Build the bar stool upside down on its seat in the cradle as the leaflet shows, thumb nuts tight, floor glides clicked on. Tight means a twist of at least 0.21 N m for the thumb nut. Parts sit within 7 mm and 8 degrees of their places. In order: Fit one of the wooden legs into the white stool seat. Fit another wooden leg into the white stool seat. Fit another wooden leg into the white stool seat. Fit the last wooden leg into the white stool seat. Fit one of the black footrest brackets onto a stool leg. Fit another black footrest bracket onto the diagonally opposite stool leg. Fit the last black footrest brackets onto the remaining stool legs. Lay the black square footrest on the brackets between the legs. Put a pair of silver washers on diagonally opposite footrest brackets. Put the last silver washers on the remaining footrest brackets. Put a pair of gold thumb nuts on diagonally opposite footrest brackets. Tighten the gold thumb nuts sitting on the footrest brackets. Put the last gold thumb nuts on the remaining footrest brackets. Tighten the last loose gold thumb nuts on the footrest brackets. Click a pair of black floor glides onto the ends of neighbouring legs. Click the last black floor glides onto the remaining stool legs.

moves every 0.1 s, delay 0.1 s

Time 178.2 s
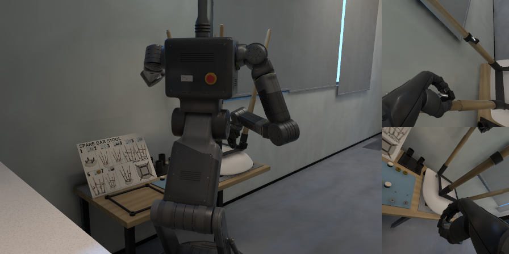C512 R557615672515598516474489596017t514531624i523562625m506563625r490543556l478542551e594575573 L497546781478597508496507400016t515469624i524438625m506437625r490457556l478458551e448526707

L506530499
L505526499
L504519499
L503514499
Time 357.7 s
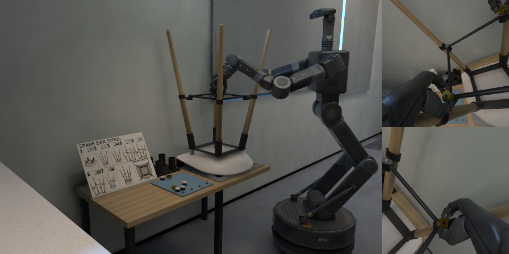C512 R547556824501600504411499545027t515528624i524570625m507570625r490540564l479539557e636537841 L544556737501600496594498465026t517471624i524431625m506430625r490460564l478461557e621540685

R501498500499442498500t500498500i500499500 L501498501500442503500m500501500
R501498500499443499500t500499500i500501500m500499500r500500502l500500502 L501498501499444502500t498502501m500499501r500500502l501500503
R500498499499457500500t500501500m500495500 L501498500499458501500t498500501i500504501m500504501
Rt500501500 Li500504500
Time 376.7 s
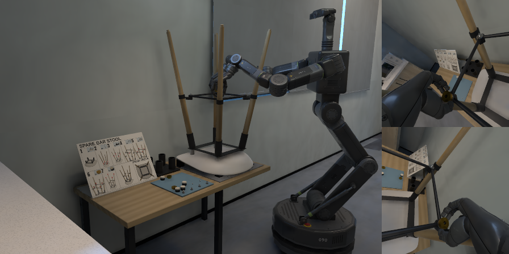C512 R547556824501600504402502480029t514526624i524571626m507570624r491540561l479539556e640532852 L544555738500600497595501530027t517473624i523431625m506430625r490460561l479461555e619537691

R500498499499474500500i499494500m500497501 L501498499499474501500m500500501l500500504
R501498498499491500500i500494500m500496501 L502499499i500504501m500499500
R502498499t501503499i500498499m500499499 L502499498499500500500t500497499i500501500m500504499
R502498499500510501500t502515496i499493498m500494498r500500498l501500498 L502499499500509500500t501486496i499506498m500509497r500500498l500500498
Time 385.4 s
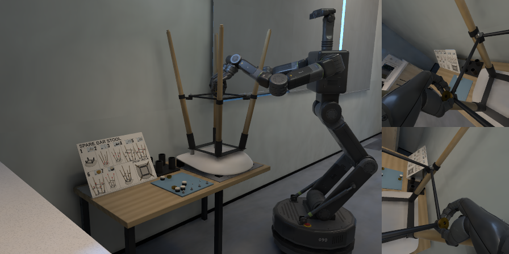C512 R547556824501600503400501501020t508531623i524565625m507567625r491540562l479539556e640532853 L544556737501600496600500509018t521468623i524435625m505434624r490460562l479460556e619537690

R500497499501558502500t513518495i498492498m499488496l500500498 L502498500501558498500t496479492i498512496m500510496l500500498
R501497500501543502500t509508499i499498499m499495498r500501500l500500499 L501498501501542499500t496490497i499506498m500504498r500500499l500500499
R502497500501520501500t504500500i500501500m500501500r500500502l500500501 L501498501501519500500t498501500i501500500m501499500r500500502l500500501
Rt501499500i500503500 Lt496502500i501499500m501497501r500500502
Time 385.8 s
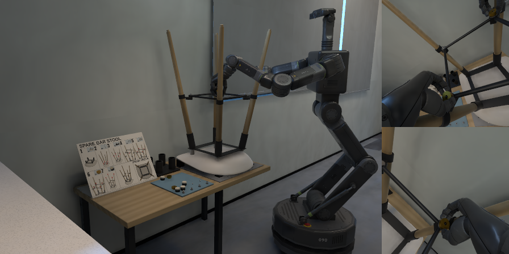C512 R547556823500600503422498562020t506531623i525563625m506568626r491540560l479539554e635531842 L544556737500600497584498446017t526467623i523435625m505436624r491460560l479460554e621537681

R502498503500499500500t501498500i499503500m500500499r500500501 L502498501500499500500t496502500i500498500m501497500
R502498501500484499500t500498500i499502500m500502500 L502499500500484500500t496502500i500497500m500498500
R501499500500463498500t500497500i500503500m500504500 L501499500500463501500t498503500i500497500m500497500
R501500500500449498500i500503500m500502500 L501499500499449502500t498503500
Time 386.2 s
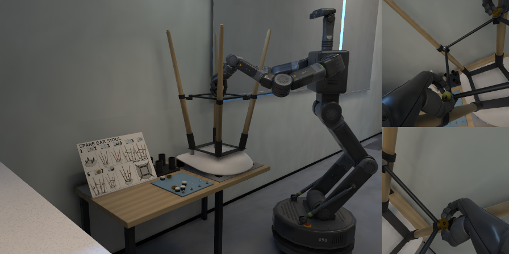C512 R547555824500600503414499551026t506528623i524568625m507570625r491540562l479539555e635531843 L544556737500600497591498458024t523471623i524432625m506431624r491460561l479460555e621537681

R502500501500444498500t501497500i500502500l501500501 L501498501499444502500m500499500e492496527
R502499501499443499500t505497501m500499500r500500502l500500502 L501498502499443502500t497503501r500500502l500500502
R501499501499445499500t506498501l500500503e500488508 L501498501499445503500t495503501i500499500
R500498500499457500500t506498501r499500502l500500502 L501499500499457502500t495503501m501500501r500500502
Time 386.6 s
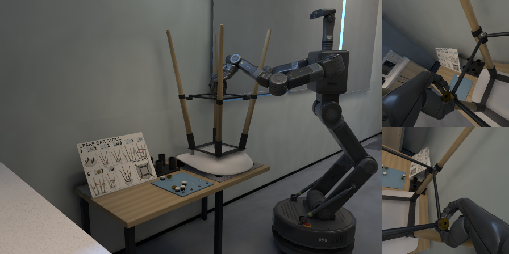C512 R547556824501600504403502477031t509524624i524570625m507571625r491540563l479539557e640532852 L544556737500600497594500533029t520474624i524431625m506430625r491460562l478460556e618536691

R500497499499477500500r499500502l500500502 L501499499499477501500r500500502l500500502
R501498498499493500500t502500500 Lt498501500
Rt501500500r500500502l500500501 Lr500500502
R502498498t501505500i499496500m500495500 Lt499495500i500503501m500505500l501501501
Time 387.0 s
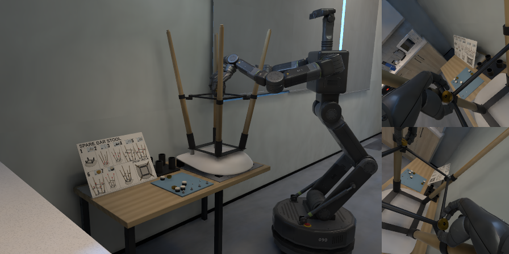C512 R547556824500600503414502450032t514523624i524570625m507570625r490540565l479539559e639529852 L544556737500600497581502559031t516476624i524430625m507430625r491460565l478460558e617534700

R502499499
Ri500496500m500495500 Li500505500m500505500
Rt501506499i500498500m500497499 Lt500496499i499503499m500503499
Rt502521493i499491497m499490495r500501498l500500498 Lt501487496i499506498m499507497r499499498l500499498
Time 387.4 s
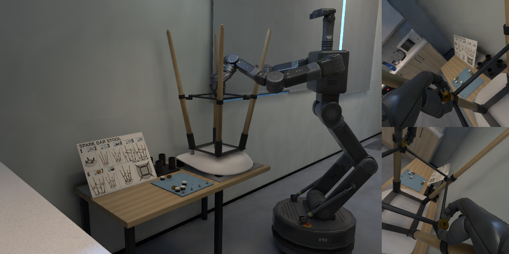C512 R547556824500600503413502450025t515527624i524566625m507567626r490540566l479539559e639529852 L544555737500600496581502559024t515473625i524434626m507433626r491460566l479461559e617534700

Rt504534485i498485494m499483492r500500497l501500497 Lt502480493i499508497m499510495r500500497l500500497
Rt504532486i498486495r500500497 Lt501483495m500509496r500500497l501500497
Rt503531487m499483493r500500497l501501497 Lt501483495i499509498m500511496r500500497l501500498
Rt503529488i498488496r500500497 Lt501482495r500500497l501499498
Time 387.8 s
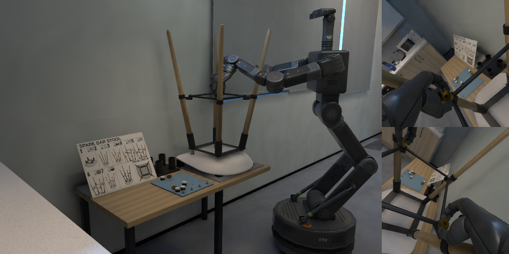C512 R547556824500600503414502450020t515530623i524563624m507566625r490540563l479539557e639529852 L544556737500600496581502559021t516470624i524435625m506434625r490460563l479461556e617534700

Rt503526490i498489497m499485494r500500497l500500498 Lr500500497l500500498
Rt502523492i498491498m500487496r500500497l500500498 Lt500483495i498508498r500500497l500500498
R501498500500504500500t502519494i499493498m500489496l500500498 L502498500500503500500t500486496i499507498m500509497l500500498
R501499500500520500500t502517495i499494498m500490497r500501497l500501498 L501499500500520499500t500488496i499506498m500508497r500499498l500499498
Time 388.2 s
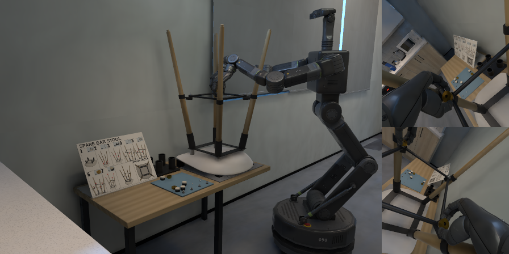C512 R547556824500600503413502450020t515530624i523563625m506567625r490540559l479540553e639529852 L544556737500600496581502559021t516470624i524435625m506434625r491460559l479461554e617534700

R501499500501536501500t501515496i499495499m499491497 L501499499500536499500
R501499500501530502500t503514496i499497499m499491497l500501499 L502499499501530499500t498488496r499499498l500499499
R501499501500514501500t506513496m499489496r500501499l500501499 L502498500501513500500t496484495i499510497m500509497r499499499l500499499
R501499502t510512497i499499499m499490496 Lt497479493i498513496m500509496
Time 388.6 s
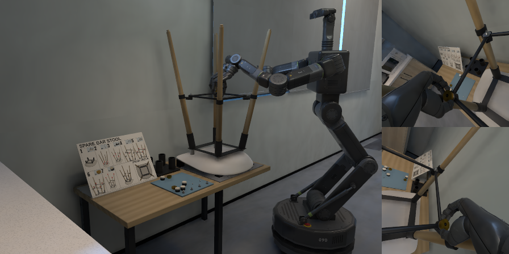C512 R547556823500600504401500483021t509529623i524562624m507568626r490541557l478541552e640531853 L544556736500600497596501527021t518470624i524433625m506436625r490459557l479459552e618537692

Rr499501499 Lr500498499l500499499
Rt511515496i499497499m499488496r499501499 L502498502500501500500t497479493
Rt511519495i499495499m500487496r500502499 L502498502m500509497
Rt511520494i498494499m500487495
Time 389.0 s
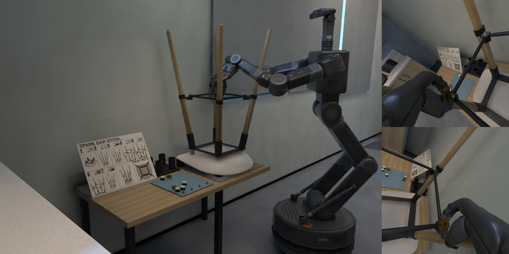C512 R547556823500600503401501484021t510529623i524563624m506567625r490542556l478542551e640531853 L544556737500600497597501526020t518470624i523433625m506436625r490457556l478458551e618537691

Lt496481494m500508497
Rt506510498i499497499m499493498r499500500 Lt498490497i500506498m500504498
R501499501500500500500t500499500i500500499m499500500r500499500 L502498502500499500500t501500500i500501500m500500499
R501499501500499500500t500499500i500501500m500501500r500499500 Lt500501500i500499500m500499500
Rt500498500i500502500m500501500 L501499502500499500500t500502500i500499500m500499500
R502499501500489500500t501498500i500503500m500502500 L501499502500489501500t499502500i500498500m500498500
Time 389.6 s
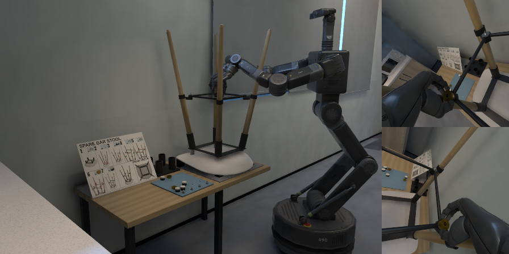C512 R547556823500600503402501482024t509528624i525564625m506569626r490542556l478542551e640531853 L544556737500600497596501527024t518472624i523431625m506434625r490457556l478458551e618537691

R502499501500471499500t501498500i500503500m500503500 L501499502500470501500t500502500i500498500m500498500
R501499501500468499500t506506499i499499500m500496498r500498510l501497508 L501498502500467501500t497501500i500505500m501500500r500503510l501503509
R500499500500481500500t506520495i498491498m500488496r500498508l501498507 L501498501499481501500i500505500m501500500
R501499499500495500500t507534487i497484495m500482493r500500503l500500503 Lt498501500i500505500
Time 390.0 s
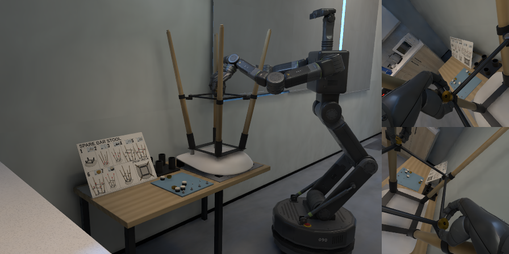C512 R547556824500600503412502452024t513529623i524566625m506568625r490541561l479539555e639529853 L544556738500600497583501556027t516474624i524433625m506431625r490460562l479461556e617535699

R502498498500501500500t505536484i497482494m500482493r500500497l500500498 Lt500493499i500502499m500504499
R502498498500513501500t504532486i497484495m499484494r500500497l501501498 L502499499500512500500t502479494i499509497m499511496r500499498l500499498e501500488
R502498498500533501500t504530487i498486495m499485494r500500497l501501498e502511499 L502499499500533499500t503467487i498515494m499517493r500500497l500500497
R502498499500549501500t505527489i498487496m499486494l501501498 L501499499500549498500t503468486i498517494m499517492r500500497l501500497
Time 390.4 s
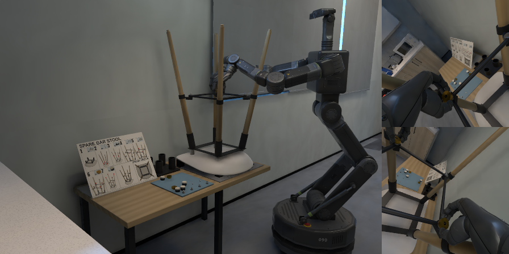C512 R547556824500600503408502461020t511531623i524564625m506567625r490541560l479540555e640529853 L544556738500600496588502548021t517470624i524434625m506433625r490460564l479461558e617535699

R501498499500556502500t508523492i498490497m500487495r500501497l500500498 L502499499501556498500t499470487i497518494m499517493r500500497l501499498
R500498500501558502500t512521493m500488495l500500498 L502498500501558498500t493472488i497518494m500514494r500500497l501499498
R501498502501559502500t516517495i497495498m499489496l500500498e483491468 L502498501501559498500t489476490i497517494m501512495r500500497l500500498
R501498500501546502500t509508499i499497499m499495499l500500499 L501498503501546499500t494487496i499509498m501504498r500500499l500500499
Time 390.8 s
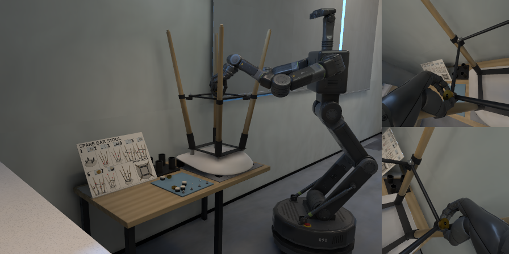C512 R547556823501600503407499536017t502533622i525562624m507567625r490542557l479541552e638533848 L544556736500600496596498474017t525468623i523433625m504438624r490460561l479460555e620537684

R501497500500524501500t502499501i500499500m500501501r500500501l500500501 L502498504501524500500t500499500i501500500m500498501r500500502l500500501
Rt502497501i500498500m501504501 Lt499500500i501500500m500496501r500500502
R502498498500500500500i500499499m500505500 Lt499501500i501498500m500497500
R502499498500487499500t502497500i500500499m500504500 L502499501500488500500t500501499i500497500m500497499
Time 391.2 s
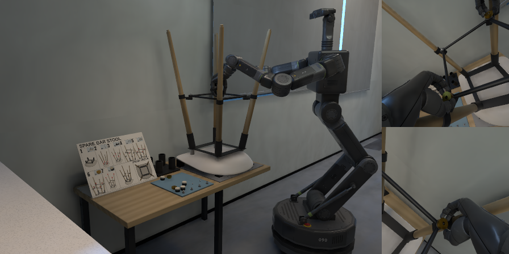C512 R547556824500600503423498563021t502531622i525565625m507568625r490542558l478541553e635530841 L544555737500600496584498445020t525470624i524433625m504435625r490460562l479460556e621536681

R502499499500467498500t501497500i500501499m500504500e510503523 L501499499500467501500t500502500i500496500m500497500
R502499501500451498500t501496500i500502500 L501499500500450501500t500502500i500499500m500498500
R502499502500444498500m500500501 L501499501499444502500t499503500r500500501l500500501
R501499502499444499500t504496501i499501500m500498500r500500502l500500502 L501498501499444502500
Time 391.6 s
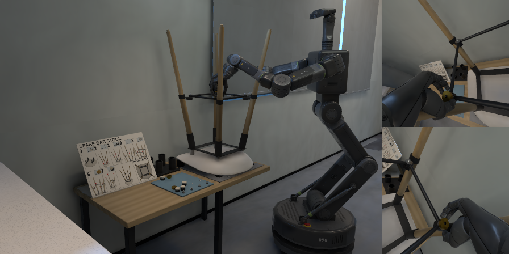C512 R547556823501600504402500520028t503527622i526567624m506573625r490542558l478541553e638531848 L544556737501600497600499490026t525472623i524430625m504431624r490460562l479460556e620537683

R500499501499446499500t507497502i499501501r500500503l500499504e503491509 L500498500499446502500e490490540
R500499500499454499500t511502502i498498501m500496500r500499507l500498506 L500498499499453502500t491499501i499503500m502502501r500500503l500501503
R501497499499473500500t508504501i499497501m500495500 L501498499499472502500i499504500m502503501
Rt504505500i499495500m500495500 L502499498499491500500i500504501m502504501
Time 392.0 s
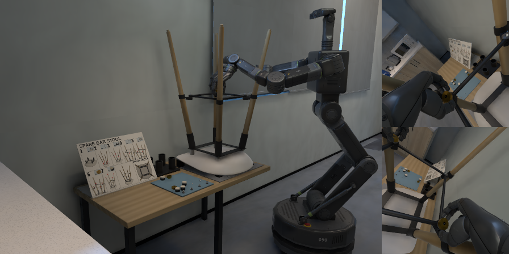C512 R547556824501600504412502453027t513526624i524567626m506569625r491541564l478539558e639529853 L544555738500600497583502556026t519473624i524433625m505431625r490460564l479461558e617535697

R502498499500500500500t501500500i500495500m500495500 Lt498497500i500504500m501499500
R502498499500502500500t502510498i499494498m500495498 L502499499499502500500t499496500i500499500
R501499499500502500500t503527491i498487496m499488495r499500497l501501498 Lt500490497i499506498m500507497
R501499500500507501500t506541481i497481492m499481490 L501499499500507500500t502477492i498514496m499515495r500500498l500499498
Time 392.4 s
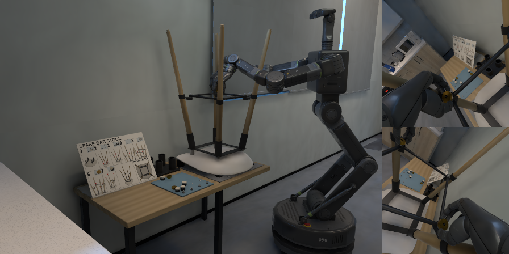C512 R547556824500600504413502452022t514527624i524564625m507566625r490540566l478539559e639529853 L544556737500600496582502557023t516471624i524434626m507431626r490460566l479461559e617534700

R501498500500523501500r500500497l501501497 L501499499500522499500t503471488i497518494m499518493r500500497l501500497
R502498499500538501500t506538482i497481492m499480490r500500497 L501499499500538498500m499516494l501499497
R502498499500547502500t508536484i497482494m498479491l501500498 L502499499501547498500t501469487i498518494m500516494r500500497l501499498
R501498500500550502500t511534485i497484494m498479491r500500497l500500498 L502499499501550498500t498466484i498520492m500516493r500500497l500500498e508503466
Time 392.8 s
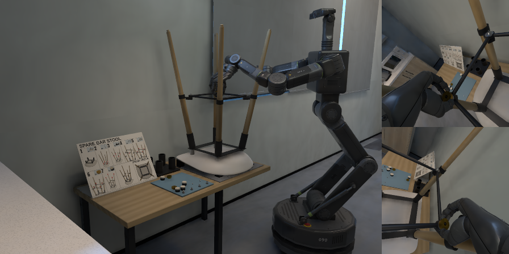C512 R547556823500600503401501486019t507531623i524561625m507567625r490541561l479540556e640530854 L544556737501600496597501524018t522469624i523436625m505436625r490460563l479460556e618536693

R501498501500551502500t516530488i497488496m499482493l500500498 L502499501501550499500t494465484i498521492r500500497l500500498
R501497503500546501500t514519495i498494498m499488496e486492475 L502498502501545499500t496478491i498515495m500508496r500500499
R502497503501528501500t507504500i499500500m499497499r500500501l500500501 L502498502501528500500t494497500i499503500m501500500r500500501l500500501
R502497501t504498501i500501500m499501500 Lt493504501i499498500m501497501
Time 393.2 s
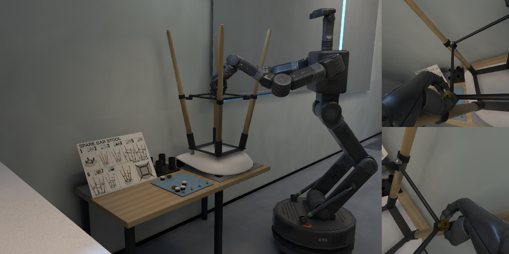C512 R547556823500600503412499548016t500532622i525560625m507566626r490540559l479540554e637530847 L543556736500600496593498462011t533465622i524436625m505441623r491460560l479460554e621537681

Rt505497501i500502500m500502500 Lt493506502i500498500m501495501
Rt505497501i499502500m500503500 L503498502t494505501i500497500m500497500r500500501
Rt503497500i499501499m500503500 Lt497505501i500496500m500498500
Rt504493501i499506500m500506500r500500502l501500501 Lt495507501i500495500m500495500r500500501l500500501
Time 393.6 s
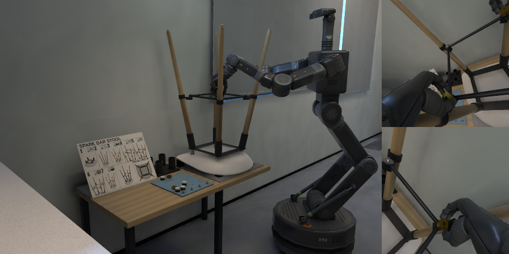C512 R547555824500600504414498551024t504528623i526565625m506569626r490540561l478540555e636529846 L544555737499600497591499458022t527471623i524433626m505435625r491460562l479460555e621537681

Rt507494502i499506500m500503500l500500502 Lt493505501m501494500r500500502l500500502
Rt508496502i498506500m500500499r500500503 Lt492504500m501496500l501501502
Rt506499501i499502500m500498500l500500502 Lt494501500r500500502l500501502
Rt504501500r500500502 Lt496501500r500500502l500500502
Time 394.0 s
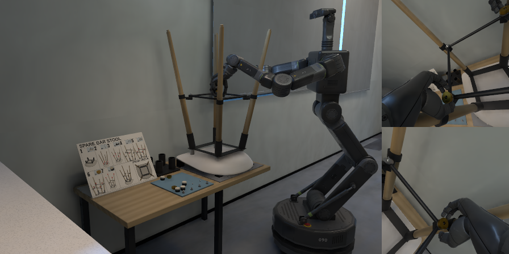C512 R547555824500600504414498551035t511522624i524571625m506572625r490540563l478540557e636529845 L544556737500600497591499458032t519477624i524429626m506429625r491460564l479461558e621537681

Rm500499500r500500502l500500501
Rl500500501
Rt501500500 Lt499500500r499499501
hold
hold
Rl501499501
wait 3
R501486500 L501491501
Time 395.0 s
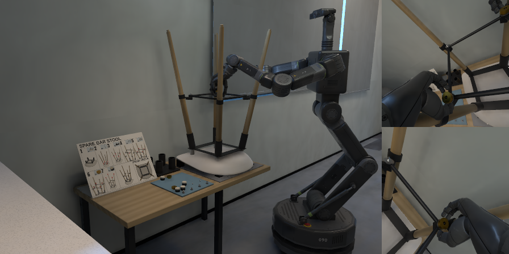C512 R547556824500600504414498551033t515523624i524571625m506571625r490540566l479539560e636529845 L544556737500600497591499458033t515477624i524429626m507429625r490460566l478461559e621537681

R503474500499500500500t500498500i500502500m500502500 L501484501t500502500i500498500m500498501
R510469499497497501500 L502478500
R520475497495494501500 L503477500
R532487496493489501500 L508478502500502500500
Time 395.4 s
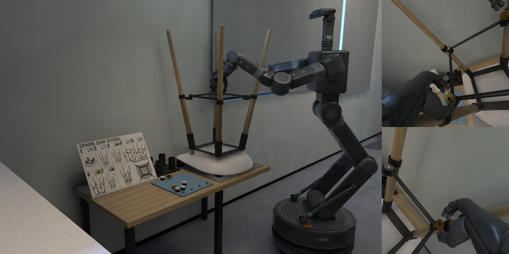C512 R548548823500600502413499550036t515521624i524573625m506572625r490540566l479539560e636526846 L544551737500600497591499458036t515478624i524428626m507428626r490460566l478461559e620534681

R541498493490485501500e522516534 L515483504499504500500
R546506493489483500500e528522536 L525491505500506501500
R547509492488483500500e530524532 L532499507500507501500
R548514491488483499500e533526529 L535507507500507501500
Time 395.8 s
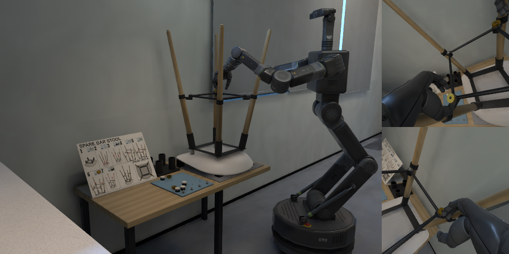C512 R563546820499600490406502533037t515521624i524573625m506573625r490540566l479539560e644532859 L549544739499600497589500454037t515479624i524427626m507427626r490460566l478461559e620533680

R550519491488483499500 L535510507500508501500
R550525492489483499500 L534513506500508500500
R549530492490484499500 L533515505500507500500
R548535493492485499500 L532517504501507500500
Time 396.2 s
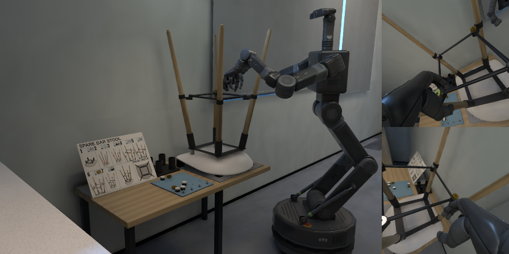C512 R582553816503597475401505509037t515521624i524573625m506573625r490540566l479539560e659543871 L563548742497600497583501444037t515479624i524427626m507427626r490460566l478461559e624539674

R546538493493486499500 L531518504501507500500
R543541494494488500500 L530520503500506499500e513512486
R541543495495490501500 L529522502500506499500
R540544495496492502500 L527523502500506499500
